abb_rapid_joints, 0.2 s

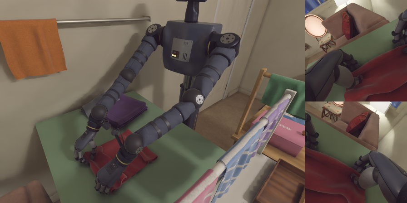R joints 49 2 -43 40 18 -45 42, 723 -67 818, 3 20 -98, 99 -12 1, 12, tips 16 37 121, 21 64 124, 4 65 124, -13 64 121, -27 65 109. L joints 54 1 -35 27 36 -38 8, 739 84 820, -1 -21 -98, -99 12 -1, 21, tips 16 -29 124, 21 -64 125, 4 -65 125, -12 -64 122, -27 -66 110. Torso joints 771. Base. Camera 918 458 1441, -66 -54 -53, -64 76 3
T_ROB_R: MoveAbsJ [49.3,2.3,-42.7,40.4,17.9,-44.7,42.4], vmax, fine, tool0;
T_ROB_R: g_MoveTo 12.1;
T_ROB_R: Set_thumb [16.3,37.2,121.4];
T_ROB_R: Set_index [21.1,63.8,124.4];
T_ROB_R: Set_middle [4.1,64.9,124.1];
T_ROB_R: Set_ring [-12.7,63.8,121.4];
T_ROB_R: Set_little [-27.2,65.4,109.4];
T_ROB_L: MoveAbsJ [54.3,0.7,-34.6,26.8,35.9,-38.3,7.7], vmax, fine, tool0;
T_ROB_L: g_MoveTo 20.6;
T_ROB_L: Set_thumb [15.5,-28.9,123.9];
T_ROB_L: Set_index [20.8,-64.4,125.4];
T_ROB_L: Set_middle [3.9,-64.6,125.2];
T_ROB_L: Set_ring [-12.3,-64.0,122.0];
T_ROB_L: Set_little [-27.2,-65.7,109.7];
Set_torso [770.7];
Set_base [0.0,0.0,0.0];

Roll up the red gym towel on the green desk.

T_ROB_R: MoveAbsJ [46.9,3.7,-43.2,45.0,14.2,-43.9,45.7], vmax, fine, tool0;
T_ROB_R: g_MoveTo 0.0;
T_ROB_R: Set_thumb [16.1,43.3,119.7];
T_ROB_R: Set_index [21.1,57.5,123.2];
T_ROB_R: Set_middle [4.1,61.5,124.3];
T_ROB_R: Set_ring [-12.7,61.4,121.4];
T_ROB_R: Set_little [-27.4,63.4,109.4];
T_ROB_L: MoveAbsJ [51.2,2.8,-36.4,33.4,33.9,-37.7,11.5], vmax, fine, tool0;
T_ROB_L: g_MoveTo 14.3;
T_ROB_L: Set_thumb [14.5,-31.9,123.9];
T_ROB_L: Set_index [20.8,-60.6,125.4];
T_ROB_L: Set_middle [3.9,-60.7,125.2];
T_ROB_L: Set_ring [-12.3,-61.6,122.0];
T_ROB_L: Set_little [-27.4,-62.8,109.7];
Set_base [-0.1,0.0,0.0];
